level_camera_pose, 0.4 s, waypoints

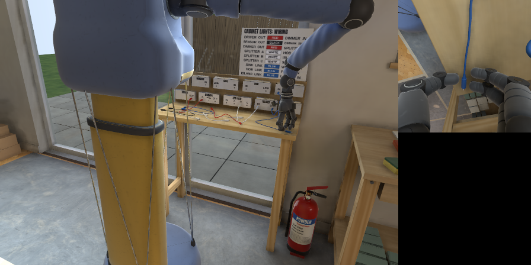R 483 514 1352, 7 99 -8, 71 1 71, 20, tips 0 -22 159, 15 21 160, -15 20 160. Camera 1377, 1 37 93, 100 -1 0
R621628588507599492571501571020t500500500i500500500m500500500

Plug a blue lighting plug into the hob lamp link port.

R622631586507599492571501570020
